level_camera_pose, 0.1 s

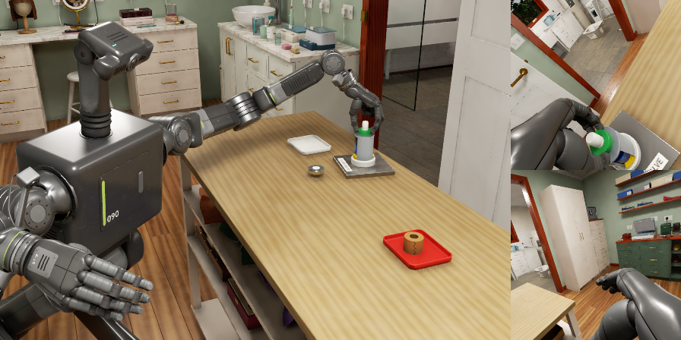R -198 472 664, 75 58 32, 55 -28 -79, 96, tips 15 -12 123, 21 106 124, 4 106 125, -13 107 122, -28 104 102. L 315 571 1547, 0 100 0, -99 0 16, 31, tips 16 -23 125, 24 -68 126, 6 -68 126, -10 -40 58, -21 -40 53. Base. Camera 699, -1 41 91, 100 2 0
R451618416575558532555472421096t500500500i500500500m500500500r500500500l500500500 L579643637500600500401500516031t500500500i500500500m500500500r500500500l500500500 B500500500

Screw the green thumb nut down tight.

L579643637500600500408500539032t501501499i500498499m500498499l500500501
